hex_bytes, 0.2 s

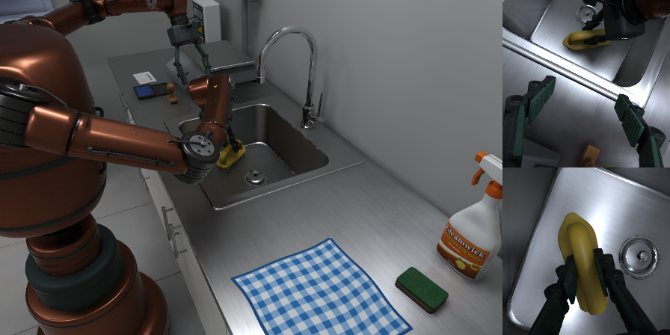R -78 739 1112, 31 93 17, 85 -19 -49, 25. L -204 523 1254, 26 91 -33, -79 0 -61, 90. Camera 1568, 0 60 80, 100 0 0

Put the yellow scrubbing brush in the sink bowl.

7DE7ED860800800800FF180080080080080080059D
